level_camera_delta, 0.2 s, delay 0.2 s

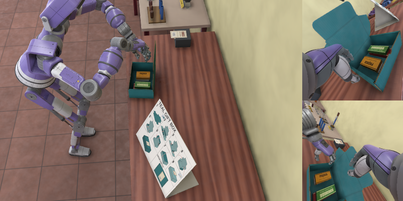R -86 1320 1386, 20 97 11, 72 -22 66, 14, tips 15 30 125, 21 58 126, 4 60 126, -12 63 122. L -88 1501 1528, 19 97 -15, -78 24 58, 59, tips 15 -10 124, 21 -84 125, 4 -84 125, -12 -85 122. Base. Camera 2399, -1 79 62, 100 2 0

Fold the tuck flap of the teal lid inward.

R531471507504536493486t500510499i500492499m500490499r500492500 L500500501500500500501t500500500i500500500m500500500r500500500 B500500500
